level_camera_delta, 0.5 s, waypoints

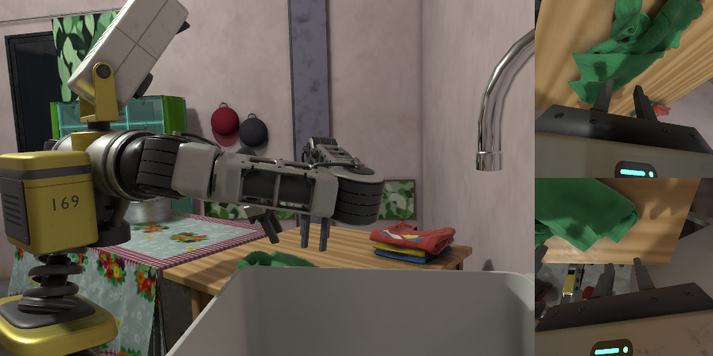R 91 269 942, -13 99 -7, 86 8 -51, 34. L 9 274 1073, 34 90 27, 23 -36 91, 36. Base. Camera 400, -1 12 99, 100 5 0

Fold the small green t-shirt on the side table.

R503541505487565510500 L486525456497489495500 B500500500
